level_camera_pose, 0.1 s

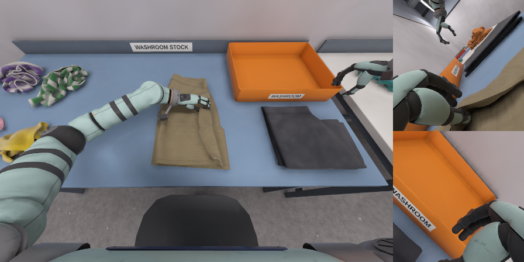R 479 312 335, 0 100 0, 0 0 100, 40, tips 13 13 105, 18 66 106, 3 65 105. L 19 446 348, 50 86 5, -86 50 -9, 24, tips 13 -37 105, 18 -77 106, 3 -71 105. Base. Head 0 49. Camera 1274, 0 87 48, 100 0 0
R620578334500600500500500600040t500500500i500500500m500500500 L505611337550586505414550491024t500500500i500500500m500500500 B500500500 E500500

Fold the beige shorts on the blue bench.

R620578334500600500500500600039t500499500m500501500 L505611337550586505414550491017t500497500i500503500m500505500
